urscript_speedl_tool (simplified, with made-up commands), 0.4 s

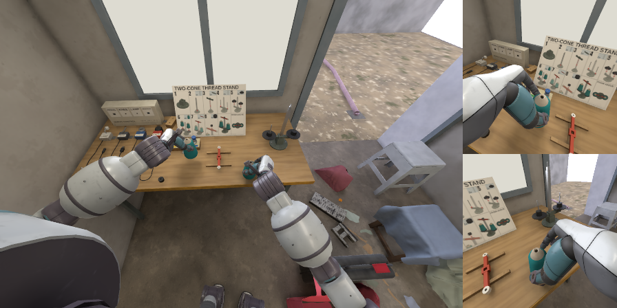R 99 668 460, -44 78 44, 70 0 71, 44, tips 21 14 153, 21 102 155, 9 55 93. L -208 578 525, 47 80 38, 63 0 -78, 28, tips 21 -24 153, 22 -90 154, 8 -55 79. Base. Camera 752, 0 78 63, 100 0 0

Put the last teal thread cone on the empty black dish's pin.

right: speedl(in_tool([0.001, 0.000, 0.003, 0.00, 0.00, 0.00]), a=5)
right: rq_move(177)
right: set_thumb([0.000, 0.016, 0.000])
right: set_index([0.000, -0.011, 0.000])
right: set_middle([0.000, 0.000, 0.000])
left: speedl(in_tool([0.000, 0.000, 0.000, 0.00, 0.00, 0.00]), a=5)
left: rq_move(228)
left: set_thumb([0.000, 0.000, 0.000])
left: set_index([0.000, 0.000, 0.000])
left: set_middle([0.000, 0.000, 0.000])
set_base([0.000, 0.000, 0.000])
